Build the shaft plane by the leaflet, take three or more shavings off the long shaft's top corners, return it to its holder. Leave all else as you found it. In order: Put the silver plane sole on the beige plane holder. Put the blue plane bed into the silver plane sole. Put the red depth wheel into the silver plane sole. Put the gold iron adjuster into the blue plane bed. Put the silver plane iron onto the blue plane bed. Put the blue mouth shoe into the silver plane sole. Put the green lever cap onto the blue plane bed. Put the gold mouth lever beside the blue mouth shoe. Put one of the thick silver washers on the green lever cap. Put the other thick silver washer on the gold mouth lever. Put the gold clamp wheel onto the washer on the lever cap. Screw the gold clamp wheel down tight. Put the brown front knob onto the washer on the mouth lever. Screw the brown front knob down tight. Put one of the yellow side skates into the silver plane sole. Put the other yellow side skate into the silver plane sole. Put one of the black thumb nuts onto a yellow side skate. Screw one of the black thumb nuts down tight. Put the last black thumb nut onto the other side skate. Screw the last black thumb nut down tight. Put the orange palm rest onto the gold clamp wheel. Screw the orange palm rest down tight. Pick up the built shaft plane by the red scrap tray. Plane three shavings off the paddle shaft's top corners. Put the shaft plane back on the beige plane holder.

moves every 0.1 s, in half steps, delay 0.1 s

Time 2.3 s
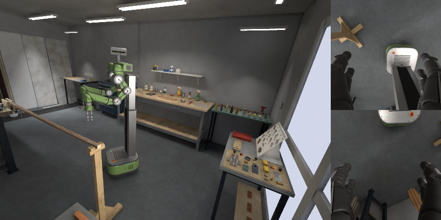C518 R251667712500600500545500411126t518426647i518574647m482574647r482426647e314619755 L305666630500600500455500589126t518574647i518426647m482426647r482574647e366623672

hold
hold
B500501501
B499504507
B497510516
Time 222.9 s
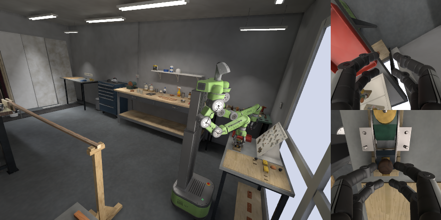C518 R696676563500600500588500452032t518475647i518524647m482515644r482486644e625639546 L772667644500600500589500546026t518521646i518479647m482479647r482521647e700629634

Rm500507502
R497498499500494500500m500505501r500495502
R503498498500464500500
R510500497500430500500
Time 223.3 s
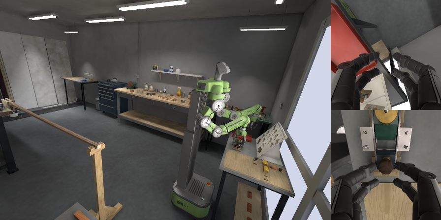C518 R696676563500600500590500457033t518475647i518525647m482523646r482477647e625639546 L772667644500600500589500546026t518521646i518479647m482479647r482521647e700629634

R512500498500406500500r500499500
R513498499500392500500
R513498502500388500500e508474502 Le500502500
R513500506502388499500
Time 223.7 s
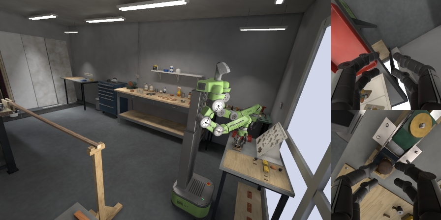C518 R699676563500600499596500528033t518475647i518525647m482524646r482476647e627636547 L772668644500600500589500546026t518521646i518479647m482479647r482521647e700629634

R510500510502386499500
R507500512500386500500
R503498514500386500500
R502498515502388499500
